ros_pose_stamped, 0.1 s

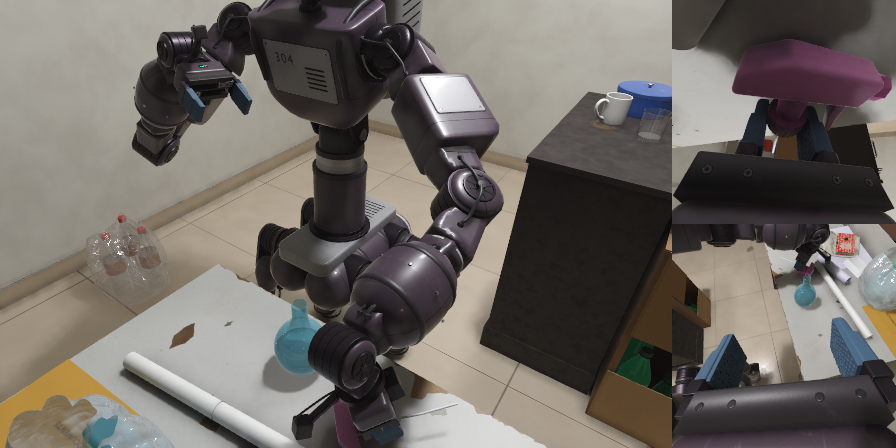R 459 32 368, 18 87 -46, 98 -15 11, 94. L 643 537 41, -29 26 -92, -67 -74 1, 33. Camera 1020 724 663, -67 -50 -55, -60 80 0
right_pose: {position: {x: 0.4595, y: 0.0324, z: 0.3682}, orientation: {x: -0.629, y: -0.578, z: -0.423, w: 0.303}}
right_gripper: {position: 0.0940}
left_pose: {position: {x: 0.6432, y: 0.5365, z: 0.0415}, orientation: {x: -0.915, y: 0.351, z: 0.186, w: 0.069}}
left_gripper: {position: 0.0331}

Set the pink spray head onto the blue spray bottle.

right_pose: {position: {x: 0.4822, y: 0.0549, z: 0.3369}, orientation: {x: -0.626, y: -0.565, z: -0.437, w: 0.314}}
left_pose: {position: {x: 0.6402, y: 0.5359, z: 0.0841}, orientation: {x: -0.926, y: 0.346, z: 0.137, w: 0.063}}
left_gripper: {position: 0.0237}
